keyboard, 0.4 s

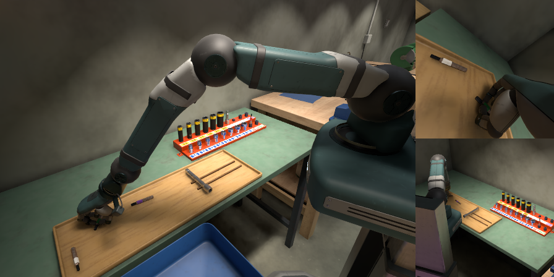R -346 552 463, -5 100 7, -100 -5 -4, 0, tips 18 35 106, 19 56 107, 7 44 69. Base. Camera 554, -1 49 87, 100 3 0

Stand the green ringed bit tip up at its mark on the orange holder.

> r39 k1 e2 j1 x1 thumb -1 1 1 index 0 -1 -1 middle 0 0 -3
